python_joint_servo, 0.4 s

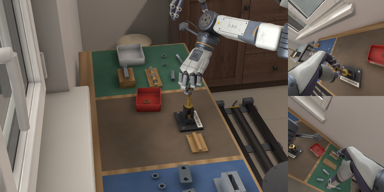R joints 106 37 -73 102 74 -97 61, 559 -132 293, 0 0 -100, 100 0 0, 96, tips 15 -12 123, 21 106 124, 4 106 125, -13 107 122, -28 104 102. L joints 110 20 -108 90 74 -93 110, 614 103 135, 0 1 -100, -74 -68 0, 8, tips 16 -35 124, 24 -57 125, 6 -58 125, -10 -40 64, -21 -39 58. Torso joints 574. Camera 910 1275 867, -10 -84 -53, -99 14 -3
right.servo_j([1.848, 0.652, -1.272, 1.780, 1.300, -1.694, 1.068])
right.gripper.move(0.096)
right.move_thumb(0.015, -0.012, 0.123)
right.move_index(0.021, 0.106, 0.124)
right.move_middle(0.004, 0.106, 0.125)
right.move_ring(-0.013, 0.107, 0.122)
right.move_little(-0.028, 0.104, 0.102)
left.servo_j([1.914, 0.345, -1.876, 1.566, 1.290, -1.621, 1.923])
left.gripper.move(0.008)
left.move_thumb(0.016, -0.035, 0.124)
left.move_index(0.024, -0.057, 0.125)
left.move_middle(0.006, -0.058, 0.125)
left.move_ring(-0.010, -0.040, 0.064)
left.move_little(-0.021, -0.039, 0.058)
torso.move(0.574)

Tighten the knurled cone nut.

right.servo_j([1.850, 0.652, -1.271, 1.778, 1.301, -1.696, 1.066])
left.servo_j([1.883, 0.619, -1.814, 1.739, 1.257, -1.116, 1.073])
left.gripper.move(0.000)
left.move_thumb(0.015, -0.048, 0.120)
left.move_index(0.023, -0.051, 0.123)
left.move_middle(0.006, -0.051, 0.122)
left.move_ring(-0.010, -0.040, 0.059)
left.move_little(-0.020, -0.040, 0.054)
torso.move(0.573)
